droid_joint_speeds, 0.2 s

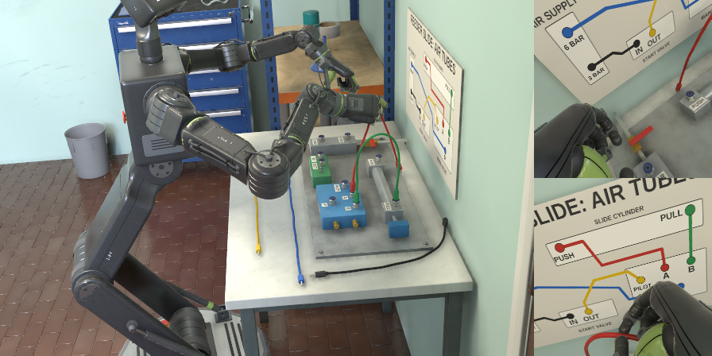R joints 65 52 -60 116 28 -59 116, 590 -154 1087, 51 64 -58, 83 -55 13, 0, tips 18 36 107, 19 52 108, 7 45 63, -11 43 56, -22 42 51. L joints 71 41 -59 86 72 -69 23, 592 162 1007, -8 -19 -98, -94 35 1, 16, tips 17 -25 106, 17 -69 108, 6 -43 74, -10 -41 66, -22 -39 60. Torso joints 426. Base. Camera 4 -1824 1802, 15 88 -46, 98 -20 -8

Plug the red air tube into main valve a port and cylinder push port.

[-0.08, 0.17, 0.09, 0.00, 0.33, 0.44, -0.06, 1.00, 0.000, 0.000, 0.000, 0.000, 0.000, 0.000, 0.000, 0.000, 0.000, 0.000, 0.000, 0.000, 0.000, 0.000, 0.000, 0.00, 0.00, 0.00, 0.00, 0.00, 0.00, 0.00, 0.84, 0.000, 0.000, 0.000, 0.000, 0.000, 0.000, 0.000, 0.000, 0.000, 0.000, 0.000, 0.000, 0.000, 0.000, 0.000, 0.000, 0.000, 0.000, 0.00]
